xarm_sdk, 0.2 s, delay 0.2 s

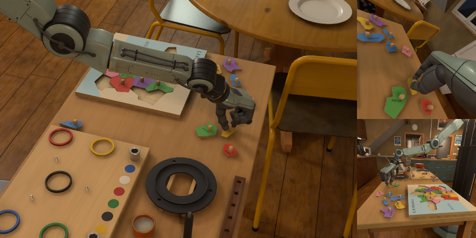R 807 98 30, 0 0 -100, 87 49 0, 1, tips 19 41 149, 22 68 151, 8 52 90, -14 49 79. Base. Camera 690 -954 1019, -2 73 -68, 100 7 4
arm.set_servo_cartesian([807.4, 97.7, 29.9, -180.0, 0.2, 119.6])
arm.set_gripper_position(5)
arm.move_thumb(19.4, 40.6, 149.2)
arm.move_index(21.7, 68.4, 151.2)
arm.move_middle(7.7, 52.3, 89.6)
arm.move_ring(-13.7, 48.8, 79.2)
base.move(0.0, 0.0, 0.0)

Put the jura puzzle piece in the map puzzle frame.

arm.set_servo_cartesian([806.6, 98.5, 41.2, -179.9, 0.2, 119.1])
arm.set_gripper_position(0)
arm.move_thumb(20.5, 51.6, 145.0)
arm.move_index(23.6, 58.2, 146.6)
arm.move_middle(7.7, 52.3, 84.0)
arm.move_ring(-13.7, 48.8, 74.4)
